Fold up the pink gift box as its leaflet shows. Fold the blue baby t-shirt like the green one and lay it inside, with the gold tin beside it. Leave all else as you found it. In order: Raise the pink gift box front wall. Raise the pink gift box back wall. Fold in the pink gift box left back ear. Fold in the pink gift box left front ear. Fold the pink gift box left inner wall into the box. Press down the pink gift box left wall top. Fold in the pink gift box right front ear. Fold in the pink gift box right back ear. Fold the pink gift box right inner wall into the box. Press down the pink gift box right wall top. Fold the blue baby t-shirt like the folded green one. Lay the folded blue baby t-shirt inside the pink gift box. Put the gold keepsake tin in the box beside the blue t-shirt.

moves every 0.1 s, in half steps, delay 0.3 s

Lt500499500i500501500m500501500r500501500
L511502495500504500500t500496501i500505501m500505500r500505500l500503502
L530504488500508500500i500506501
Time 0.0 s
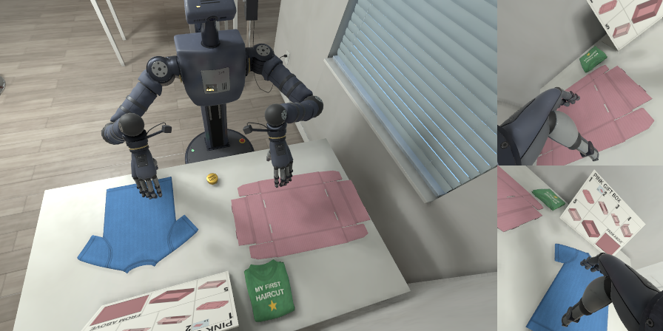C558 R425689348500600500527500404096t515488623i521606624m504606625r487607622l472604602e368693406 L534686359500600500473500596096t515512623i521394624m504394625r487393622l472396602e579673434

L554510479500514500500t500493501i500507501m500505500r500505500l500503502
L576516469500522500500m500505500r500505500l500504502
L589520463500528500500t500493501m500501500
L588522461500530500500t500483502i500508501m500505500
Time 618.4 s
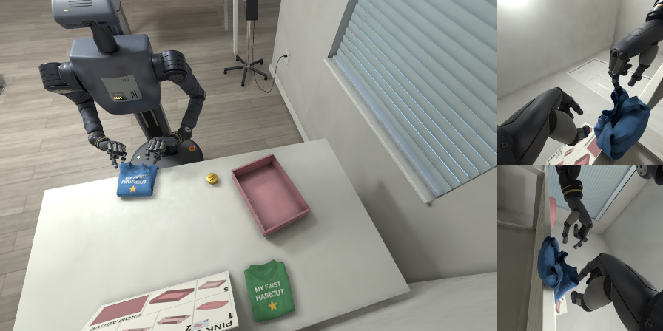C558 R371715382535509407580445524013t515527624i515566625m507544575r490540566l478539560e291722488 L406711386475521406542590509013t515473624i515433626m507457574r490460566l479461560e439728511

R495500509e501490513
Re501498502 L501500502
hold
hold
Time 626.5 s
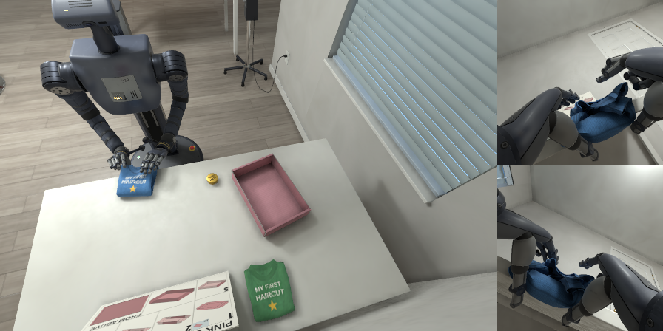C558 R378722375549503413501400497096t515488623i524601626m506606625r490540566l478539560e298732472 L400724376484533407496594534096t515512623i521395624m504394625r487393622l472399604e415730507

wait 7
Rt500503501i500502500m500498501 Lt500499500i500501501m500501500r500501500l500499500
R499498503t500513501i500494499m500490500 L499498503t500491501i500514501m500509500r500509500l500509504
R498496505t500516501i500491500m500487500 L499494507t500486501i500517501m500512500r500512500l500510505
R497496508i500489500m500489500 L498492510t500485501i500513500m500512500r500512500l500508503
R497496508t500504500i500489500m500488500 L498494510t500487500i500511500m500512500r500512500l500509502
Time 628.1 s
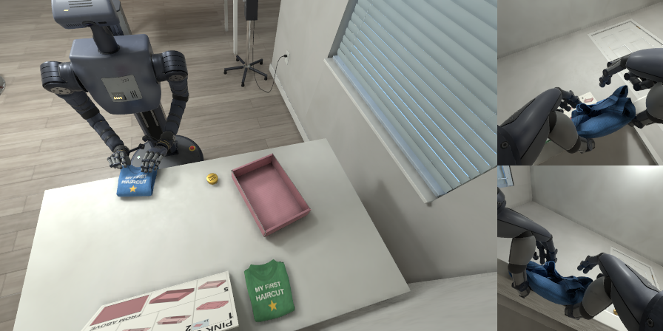C558 R378721377549503413501400497072t515501624i523587626m506589625r490540566l478539560e298731474 L400723378484533407496594534069t515496624i521414625m504410625r487410622l473414610e415729509

R500494504t500500499m500496500r500500501l501500500 L499494507t500490500i500504500m500499500l499502498
R499494503t500502500i500496500m500495500r500500501l500500501 L498494505t500488500i500504500m500501500
R498494501t500502500i500496500m500495500 L498494505t501488500i500506500m500504500r500503500l500503499
R498494501t500505500i500496500 L500494504t500498500i500499500m500503500r500498500l500498500
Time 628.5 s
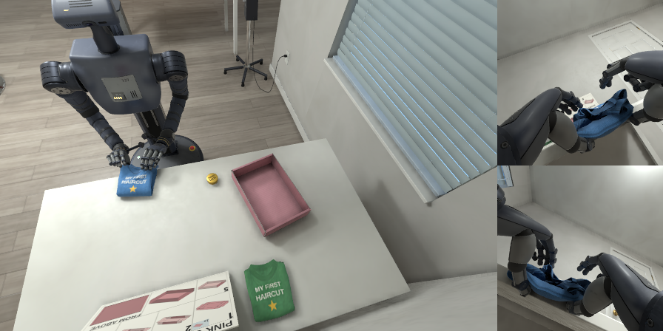C558 R377719379549503413501400497060t515512625i523587626m506587625r490540564l479539558e297731475 L399721380484533407496594534062t515495624i521418625m504417625r487420622l473417611e414728511

R500494500t500502500i500499500 L499494503t500496500i500503500r500504500l500504500
R500494500t500508499i500496499m500495499r500500498l500500499 L499492503t500492499i500506499m500503499r500505500l500505500
R500496500t500502500i500499500m500498500r499500500l500499500 L499492503t500503500i500498500m499500500r500497500l500498500
R500496500t500499500i500499500m501500500r500500501 L499492503m500499500
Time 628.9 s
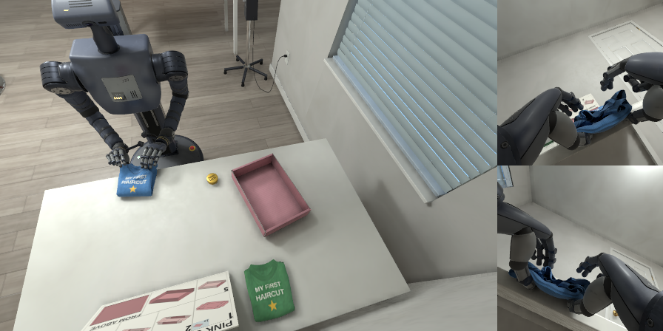C558 R377718379549503413501400497055t515512624i523583626m506581625r490540566l479539560e297730476 L399720381484533407496594534047t515484624i521423625m504419625r487422622l473420609e414728512

Rt500497500m500502500r500500501l500500501 Lr500494500
Rt500498500 Lt500503500l500498500
Rm500501500
hold
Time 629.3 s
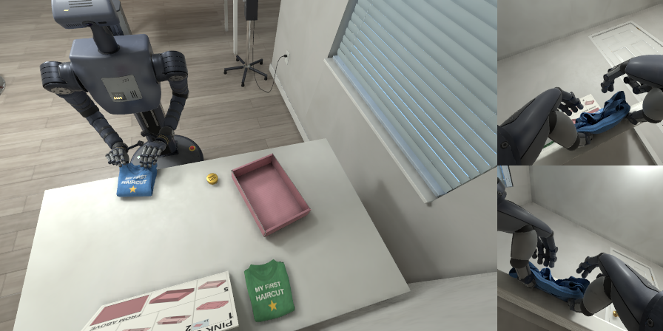C558 R377717379549503413501400497051t515514624i523581625m506579625r490540566l478539560e297730476 L399718382484533407496594534050t515485624i521421625m504420625r487420622l472418609e414727513

Rt500505500i500495500m500495500 Lt500494500i500505500m500505500r500505500l500505500
Rm500495500 L499498498
R499500498t500505500i500495500 Li500505500r500505500
Rt500504500i500495500m500495500 L501498497t500496500i500505500m500505500r500505500l500505500
R499500498t500504500i500495500 L500498496t500496500i500505500r500505500l500505500
Rt500504500i500495500m500496500 L500496496i500505500m500505500r500506500l500505500
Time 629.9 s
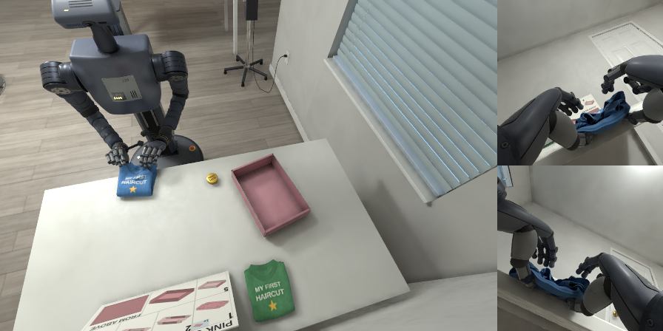C558 R377717379549503413501400497045t515516624i523577626m506577625r490540566l478539560e297730476 L399718382484533407496594534045t515483624i521424625m504423625r487423622l472421609e414727513

R499500498t500504500i500495500m500496500 Lt500496500i500505500m500505500r500506500l500505500
Rt500504500i500495500m500496500 L499498498t500496500i500505500r500506500l500505500
R501502497t500504500i500495500m500496500 L499498498t500496500i500505500m500505500r500506500l500505500
Rt500504500i500494500m500496500 Lt500496500i500505500m500505500r500506500l500505500
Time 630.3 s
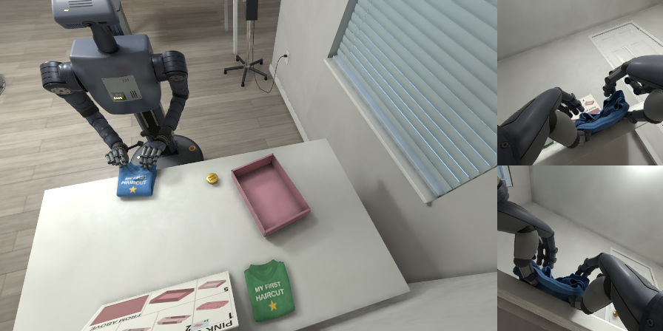C558 R377717378549503413501400497036t515521624i523571626m506572625r490540566l478539560e297730476 L399717381484533407496594534035t515479624i521429625m504428625r487429622l472427609e415728512

Rt500504500i500494500m500496500 L500500500t500496500i500505500r500506500l500505500
Rt500504500i500494500m500496500 L500502500t500495500i500505500m500505500r500506500l501506500
Rt500505500i500494500m500496500 Lt499495500i500505500m500505500r500506500l501506500
R500502500t499505500i500494500m500496500 Lt499495500i500505500r500506500l500506500
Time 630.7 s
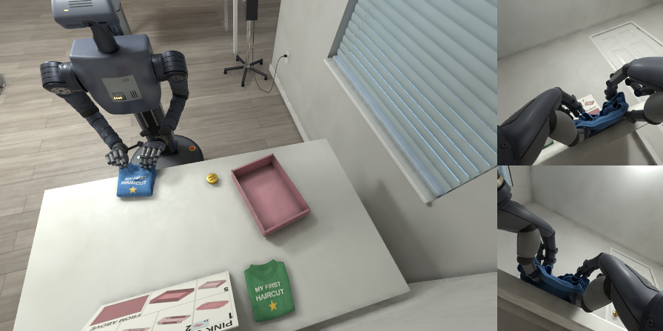C558 R377718378549503413501400497026t515525624i523565626m506567625r490540566l478539560e297731475 L398717380484533407496594534025t515474624i521435625m504434625r487436622l472433609e415728512

Rt499505500i500494500m500495500 L500502500t500495500i500506500m500505500r500506500l500505500
Rt500505500i500493500m500495500 Lt500495500i500506500m500505500r500506500l500505500
Rt500506500i500493499m500495500 L500502500t500494500i500506500m500505500r500506500l500506500
R500502500t500506499i500492498m500495500 Lt500494500i500506500m500505500r500506499l500506500
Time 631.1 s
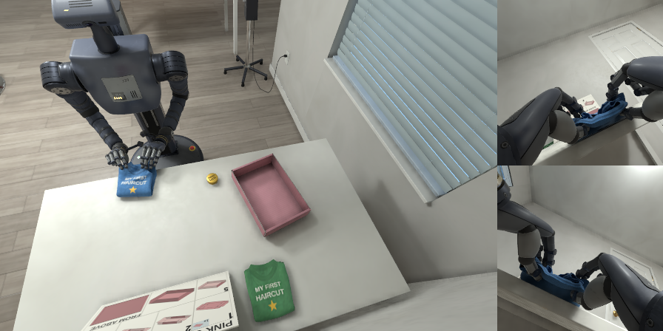C558 R377718378549503413501400497015t515530625i524558626m506562625r490540566l478539560e297731475 L398717380484533407496594534014t515469625i521441626m504440625r487444622l473440609e415728512

Rt500507499m500495500 L500502500t500493500i500507499m500505500l500506500
Rt500504499m500494499 Lt500492499i500507498m500506499
Ri499498499m500494499 Lt500495499m500507499
Rt500504499m500493499 Li500503499m500507499
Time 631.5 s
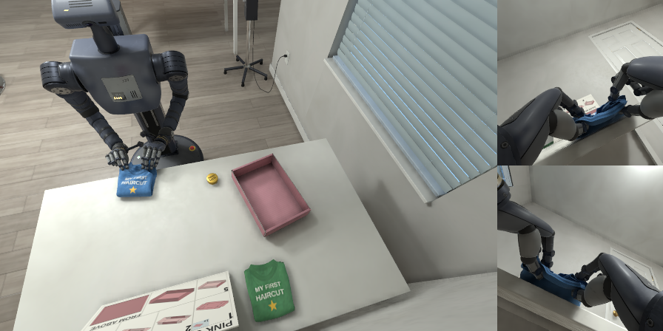C558 R377718378549503413501400497007t515533625i525552626m506557626r490540566l478539560e297731475 L398717380484533407496594534005t515465625i521447626m504444626r487451622l472447610e414728512

Lt501488497i499506498m500503498
Rt500506499m500497499 Lt502479494i499509497m500504497
Rt501515496i498494498m499495497r500500499l501500498 Lt502472490i498513495m500506496
Rt502522493i497490497m499491495r500500497l501500497 Lt502472489i498514494
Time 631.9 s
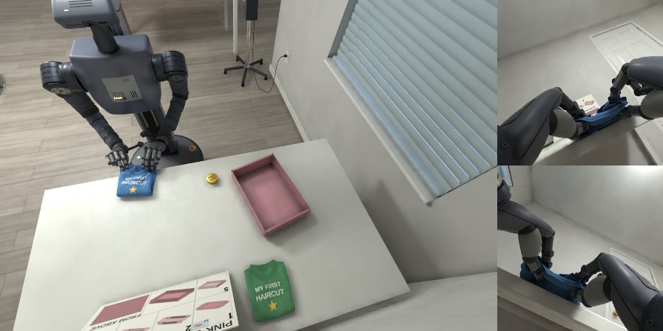C558 R377718378549503413501400497006t515531625i525552626m507553626r490540566l478539560e297731475 L398718380484533407496594534003t515467626i521449626m504448627r487453621l472451609e414728512

Rt502526491i496488496m499489494 Lm501508496
Ri496488495r500500497l501500497
Rt502526491m498488494r500500497
Rl501500498
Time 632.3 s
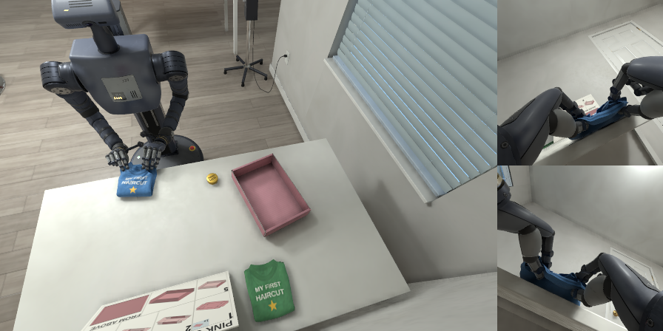C558 R377718378549503413501400497004t515533625i525552626m507552626r490540565l479539558e297731475 L398718380484533407496594534002t514464626i519448626m503447627r487453621l472451609e414728512

Rr500500497l500500498
Rl500500498
Rr500501497l500500498
Rl500501498
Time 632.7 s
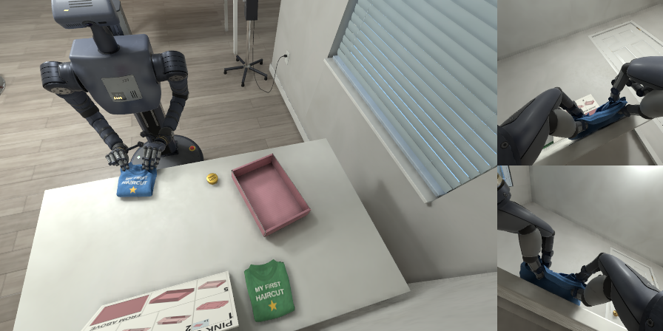C558 R377718378549503413501400497003t516533625i525551626m509552626r490540561l479539555e297731475 L398718380484533407496594534001t514463626i518447626m504447627r487453621l472451609e414728512

Rr500501498
Rl500501499
Rr500501498l500501499
hold
Rr499501499l500501499
Rr499502499 Le508502498
Le519504498
Le527506496
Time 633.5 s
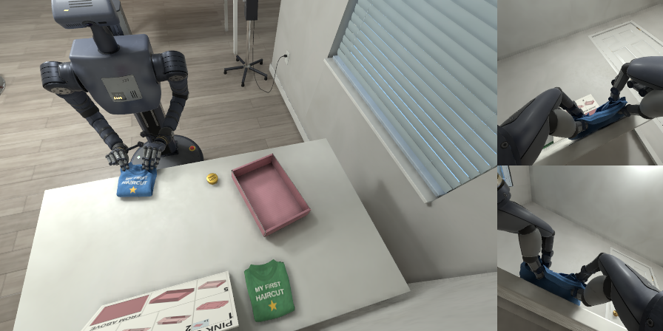C558 R377718378549503413501400497003t516533625i525551626m509552626r490542556l478541551e297731475 L398718380484533407496594534001t514463626i518447626m504447627r487453621l472451609e414728512

Le529506495
L500500500e529506495
Le527504496
Le529504495
